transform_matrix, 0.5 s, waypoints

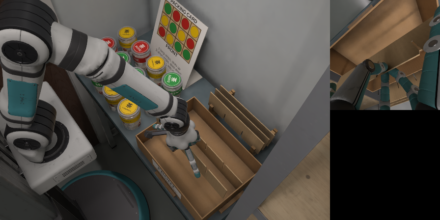R 423 -225 207, 18 -2 -98, 98 2 18, 5, tips 0 -4 143, 113 -37 129, 8 11 145, -8 11 145, -111 -36 129. Base. Camera 121 -552 1155, 30 43 -85, 80 -60 -2
matrix: -0.014 0.984 0.177 0.423 1.000 0.017 -0.016 -0.225 -0.019 0.176 -0.984 0.207; gripper: 0.005; thumb: 0.000 -0.004 0.143; index: 0.113 -0.037 0.129; middle: 0.008 0.011 0.145; ring: -0.008 0.011 0.145; little: -0.111 -0.036 0.129
base: 0.000 0.000 0.000

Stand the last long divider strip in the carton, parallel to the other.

matrix: -0.013 0.984 0.177 0.424 1.000 0.016 -0.016 -0.225 -0.019 0.177 -0.984 0.135; gripper: 0.000; thumb: 0.000 0.000 0.141; index: 0.114 -0.038 0.128; middle: 0.007 0.008 0.143; ring: -0.007 0.008 0.143; little: -0.112 -0.037 0.129
